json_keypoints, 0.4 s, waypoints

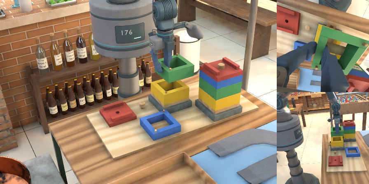R 532 69 193, -1 0 -100, -22 97 0, 19. Camera 1784 -289 879, -84 16 -52, 22 97 -5
{"arm": {"points": [533.2, 69.3, 312.9, 536.1, 50.3, 192.8, 527.3, 88.5, 192.9]}}

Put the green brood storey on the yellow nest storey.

{"arm": {"points": [537.9, 63.9, 299.0, 539.5, 54.3, 178.9, 535.1, 74.2, 179.0]}}
